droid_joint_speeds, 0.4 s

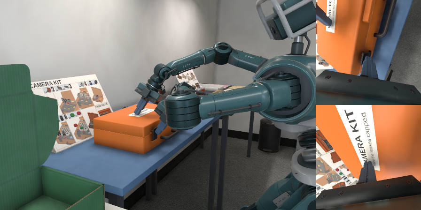R joints 109 -1 -124 61 -67 42 143, 631 64 127, 43 30 -85, -89 0 -45, 0. L joints 81 51 -87 123 52 -72 -15, 481 146 84, 56 -14 -82, -83 0 -57, 0. Torso joints 336. Base. Camera 5 1080 417, 45 -87 -21, -89 -46 1

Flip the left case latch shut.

[-0.01, 0.00, 0.00, -0.01, 0.00, 0.00, 0.00, 0.95, 0.01, -0.01, 0.01, -0.03, 0.01, 0.01, -0.02, 0.96, 0.000, -0.001, 0.001, 0.001]
